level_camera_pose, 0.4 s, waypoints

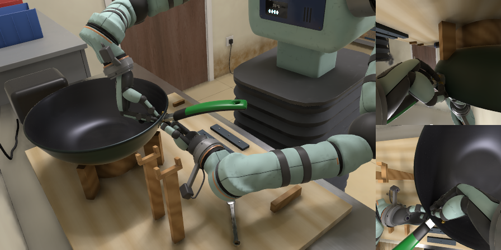R -99 379 602, 83 46 -31, -51 86 -8, 0, tips 12 35 104, 18 40 105, 3 38 104. L -84 389 600, -77 -54 35, -7 -47 -88, 3, tips 15 -28 90, 15 -50 92, 5 -36 60. Base. Camera 1397, -4 56 83, 100 7 0
R475595401583546469449586492000t500500500i500500500m500500500 L479597400423446535493453412003t500500500i500500500m500500500 B500500500

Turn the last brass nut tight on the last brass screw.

R475595400583546469449586491000t502505499i499497499m500501500 L479597401423446535494453412001t499499500i501508500m500500503 B501500501
